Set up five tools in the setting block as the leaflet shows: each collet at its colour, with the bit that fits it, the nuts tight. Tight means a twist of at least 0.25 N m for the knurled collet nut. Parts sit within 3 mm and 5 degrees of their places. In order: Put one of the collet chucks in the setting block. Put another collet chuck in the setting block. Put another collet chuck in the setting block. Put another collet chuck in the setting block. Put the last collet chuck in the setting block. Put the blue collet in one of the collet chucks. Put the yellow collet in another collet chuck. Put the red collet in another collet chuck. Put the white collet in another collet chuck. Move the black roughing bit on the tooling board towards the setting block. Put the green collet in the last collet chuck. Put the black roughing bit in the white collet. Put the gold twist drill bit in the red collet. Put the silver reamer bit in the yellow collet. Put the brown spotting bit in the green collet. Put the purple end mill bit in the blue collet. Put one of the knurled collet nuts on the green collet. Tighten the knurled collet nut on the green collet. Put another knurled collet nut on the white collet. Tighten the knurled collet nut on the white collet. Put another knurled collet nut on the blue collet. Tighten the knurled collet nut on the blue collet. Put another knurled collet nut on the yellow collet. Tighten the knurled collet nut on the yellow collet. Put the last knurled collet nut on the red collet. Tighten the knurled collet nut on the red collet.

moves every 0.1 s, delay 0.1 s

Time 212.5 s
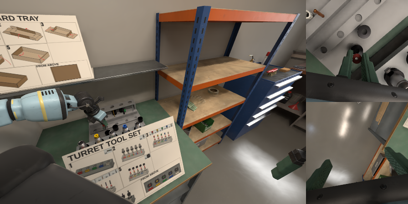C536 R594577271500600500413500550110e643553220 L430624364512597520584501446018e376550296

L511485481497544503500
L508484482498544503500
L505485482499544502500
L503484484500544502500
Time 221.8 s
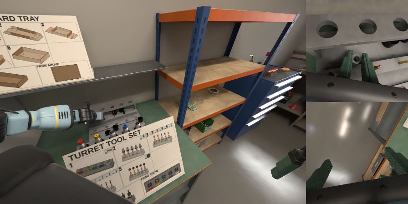C536 R594577271500600500413500550110e643553220 L405641396493572569600500510018e380559300

L500479500
L500475498499499500500
L500476495498497500500
L502476488495495499500
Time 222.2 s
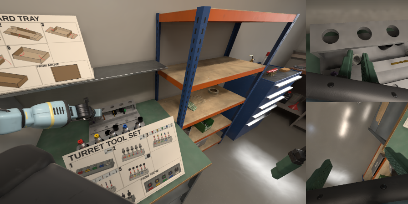C536 R594577271500600500413500550110e643553220 L405633396492573568599500511018e378557298

L508476481492494498500
L522477477491498499500
L538479476492504499500
L548480477494511500500e502492503
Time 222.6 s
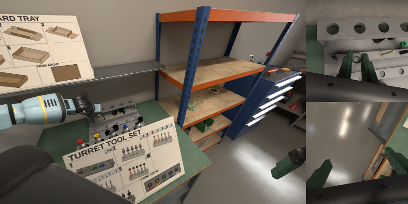C536 R594577271500600500413500550110e643553220 L412622388491580560599500515018e375553295

L554481478495518500500
L556480477498525500500
L555480476500529500500
L554479475502532499500
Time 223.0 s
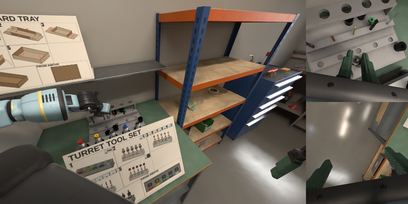C536 R594578271499600500413500550110e643553220 L435614378508583556599501485018e376551296

L554478473503535498500
L553479471504536497500
L550480471505536496500
L540484472505532495500e498496498
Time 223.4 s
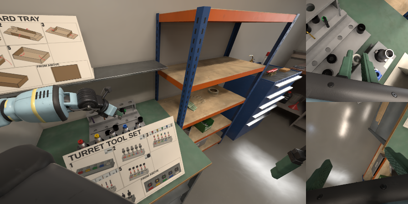C536 R594577271499600500413500550110e643553220 L461603364541579546574500433018e375550295

L530489475505526494500e498496497
L519499481504519494500
L511506487503512496500
L504508493501506498500
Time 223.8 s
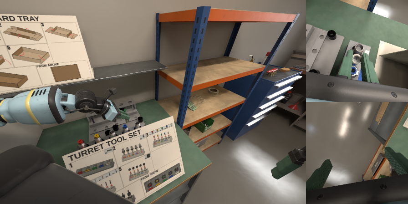C536 R594577271500600500413500550110e643553220 L470601356558573536553500415018e374549294

hold
L500500500
hold
L501500501
L507501504
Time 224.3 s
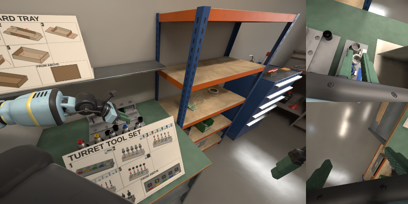C536 R594577271500600500413500550110e643553220 L471603355560572535550500413018e374549293

L514502508499500499500
L517502510
L517502510499500500500
L517501509
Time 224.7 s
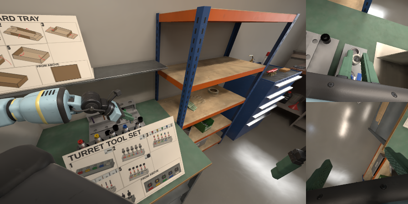C536 R594577271500600500413500550110e643553220 L476603357561572534550499413018e378549298

L515502509
L509508506
L503514502
L500514500
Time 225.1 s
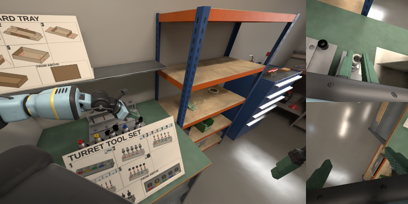C536 R594577271500600500413500550110e643553220 L482605361560572534550499413018e383550304

L500510500
L500510500
L500511500
L500511500
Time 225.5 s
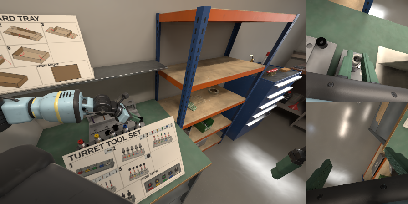C536 R594577271500600500413500550110e643553220 L482611361561572534550499413018e384551305

L500510500
L500507500499500499500
hold
hold
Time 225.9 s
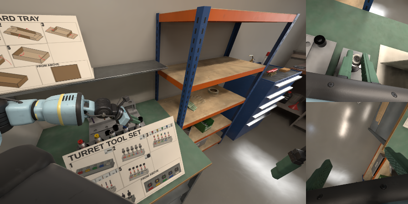C536 R594577271500600500413500550110e643553220 L482614361561572534550498413018e384553305

L500501500
L500501500500500501513
hold
hold
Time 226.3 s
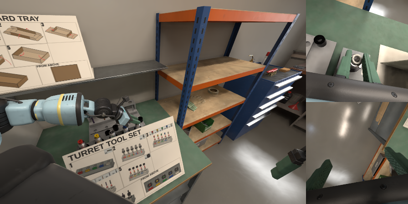C536 R594577271499600500413500550110e643553220 L482615361561572534550498413029e384553305

hold
L500498500
L500489500
L499480501500499500495
L494481506500496500500
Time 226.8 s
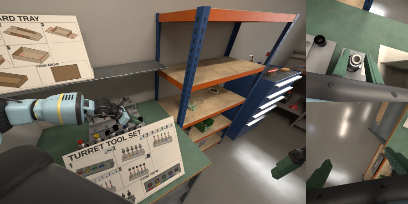C536 R594577271500600500413500550110e643553220 L482613361561572533550498413031e384552305

L488487513499491501500e498493498
L481496523499485502500e500495500
L474505532499479502500e501499501
L467515539498474503500
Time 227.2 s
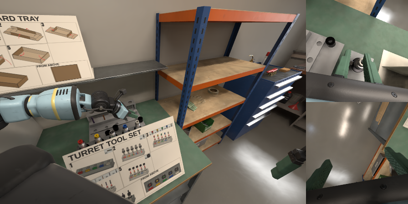C536 R594577271500600500413500550110e643553220 L475607369553573543564498423026e383550304

L463520544498471504500
L461522545497469504500
L462523544496469503500
L464523541496471502500e519506516
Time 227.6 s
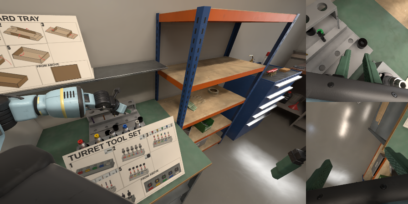C536 R594577271500600500413500550110e643553220 L461615385530577556588500453026e386552307

L468523536497474501500e521506516
L478522530498481501500
L487519522499489500500
L494513512499495500500
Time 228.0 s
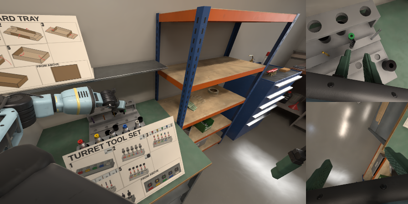C536 R594577271500600500413500550110e643553220 L448625401507580559599500488026e395555314

hold
hold
hold
L500503501500494500500
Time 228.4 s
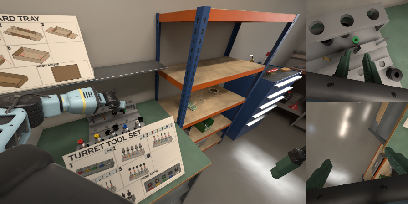C536 R594577271500600500413500550110e643553220 L446628404505581559600500493026e398557316

L501506503500488500500
L501510507500490500500
L500514511
L499518514500499500500
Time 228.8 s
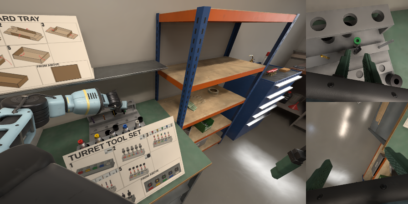C536 R594577271500600500413500550110e643553220 L447630406498581559600500504026e401558318

L500519514
L500513510
L500506504
L500501501
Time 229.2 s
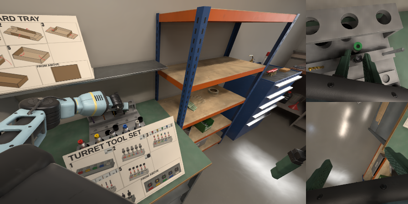C536 R594577271500600500413500550110e643553220 L446638411497581558600500505026e407562320

hold
hold
L500500500500499500474
hold
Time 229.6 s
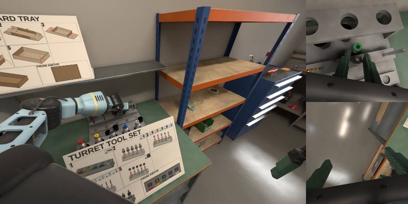C536 R594577271500600500413500550110e643553220 L446638411497581559600500505026e408563320

L500500500
hold
L500494500
L500482500
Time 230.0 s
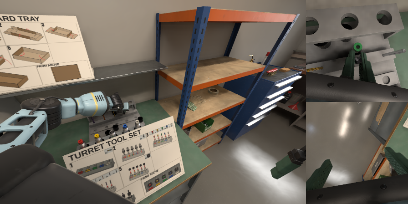C536 R594577271500600500413500550110e643553220 L446638411497581559600500506011e408563320

L500474499500501500500
L501475496500502500500e491485498
L505483490500504500500
L510492480500508501500
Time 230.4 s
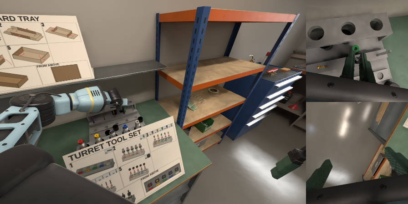C536 R594577271499600500413500550110e643553220 L447628410498581559600500504011e405558320

L515499469501513500500
L520504461500516500500
L520510459500517500500
L518514465500515500500
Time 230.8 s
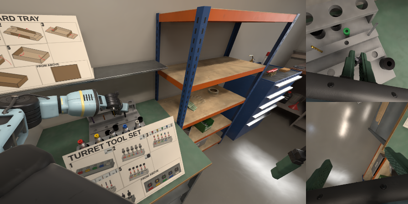C536 R594577271499600500413500550110e643553220 L454628396509581558599500484011e397556315

L512518476499510500500
L506521489499505500500
L502520496
L500511499e503502502
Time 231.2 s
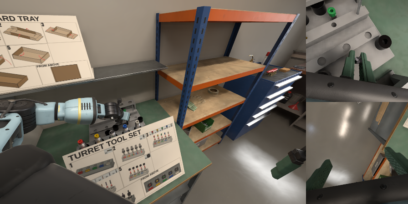C536 R594577271499600500413500550110e643553220 L458636387517581556596500471011e393559312

L500504500
hold
hold
hold
L500501500500500500515
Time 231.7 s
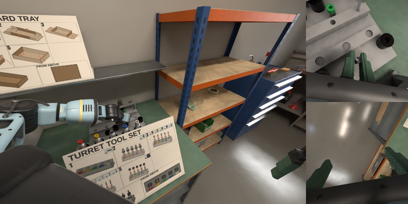C536 R594577271500600500413500550110e643553220 L458638387517581556596500471011e394560313

hold
hold
hold
L498494496
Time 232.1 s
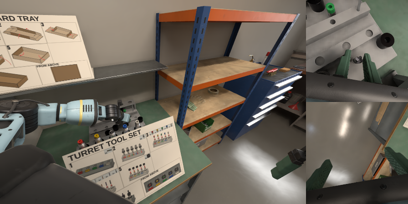C536 R594577271499600500413500550110e643553220 L458638387517581556596500471026e394560313

L496484489
L495477486
L496477487
L497479494499496500505
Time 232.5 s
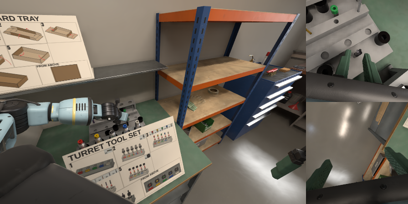C536 R594577271500600500413500550110e643553220 L457631382517581557596500471026e390557310

L498479504498491500500
L497483517497486500500
L494492530497481501500e523495518
L491503539497476501500e532499523
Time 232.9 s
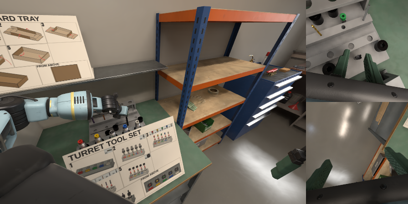C536 R594577271500600500413500550110e643553220 L455623386507583556599499488031e390555311

L489512544496473500500
L488518544496473499500
L488518540497476499500
L490520534498480500500
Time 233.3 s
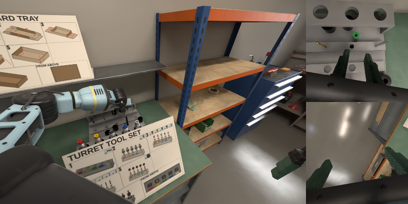C536 R594577271500600500413500550110e643553220 L450628405487586550597500526031e407557321

L492520526499486500500
L494517518499492500500
L496510509
L498504502501499500500
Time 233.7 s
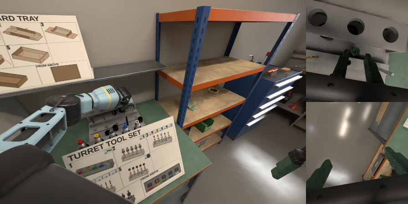C536 R594577271500600500413500550110e643553220 L447636415478587544590500543031e424564326

hold
hold
L498504502
L497509503
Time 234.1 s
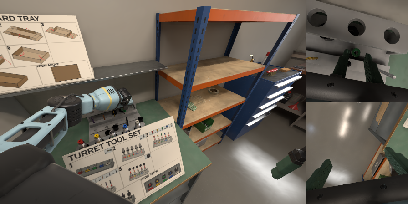C536 R594577271500600500413500550110e643553220 L447636415478586545590500544031e424564326

L497511504
L497511505
L498508504
L499504503500500500469
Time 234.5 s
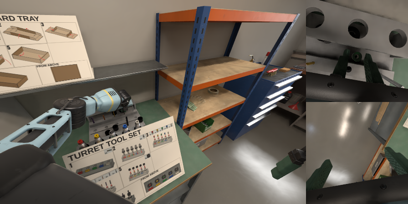C536 R594577271500600500413500550110e643553220 L445641417478587545590500544031e428567326

hold
hold
hold
L501499499
